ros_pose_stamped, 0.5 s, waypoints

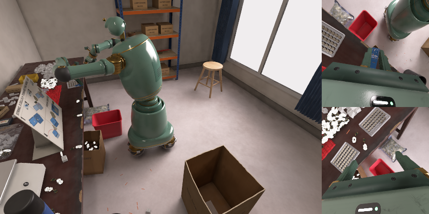R 591 -57 833, 62 -1 -79, -2 -100 0, 110. L 489 213 802, -19 -33 -93, -88 47 1, 21. Base. Camera -431 1236 1450, 20 -78 -59, -97 -24 0
right_pose: {position: {x: 0.5907, y: -0.0566, z: 0.8331}, orientation: {x: 0.945, y: -0.009, z: 0.328, w: 0.001}}
right_gripper: {position: 0.1100}
left_pose: {position: {x: 0.4886, y: 0.2134, z: 0.8024}, orientation: {x: 0.507, y: -0.841, z: 0.094, w: 0.167}}
left_gripper: {position: 0.0209}
base: {forward: 0.0000, left: 0.0000, turn_left: 0.000}

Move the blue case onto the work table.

right_pose: {position: {x: 0.5909, y: -0.0564, z: 0.8334}, orientation: {x: 0.945, y: -0.008, z: 0.328, w: -0.002}}
left_pose: {position: {x: 0.4989, y: 0.2054, z: 0.8072}, orientation: {x: 0.492, y: -0.850, z: 0.091, w: 0.167}}
left_gripper: {position: 0.0152}
base: {forward: 0.0000, left: -0.0003, turn_left: -0.001}
